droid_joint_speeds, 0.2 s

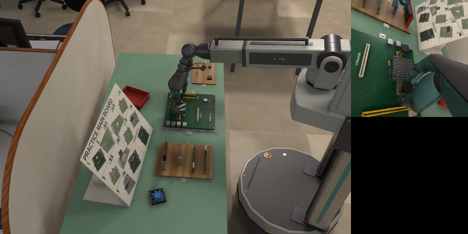R joints -11 81 127 30 -71 -76, 643 204 67, -1 -11 -99, 19 98 -11, 28, tips 15 26 122, 23 69 123, 6 69 123, -8 31 78, -18 32 70. Torso joints 688. Base. Camera 96 1384 1228, 31 -63 -71, -90 -44 0

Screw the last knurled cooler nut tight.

[-0.02, 0.04, 0.183, 0.00, -1.09, -1.74, 0.69, 0.000, 0.000, 0.000, 0.000, 0.000, 0.000, 0.000, 0.000, 0.000, 0.000, 0.000, 0.000, 0.000, 0.000, 0.000, 0.000, 0.000, 0.000, 0.00]
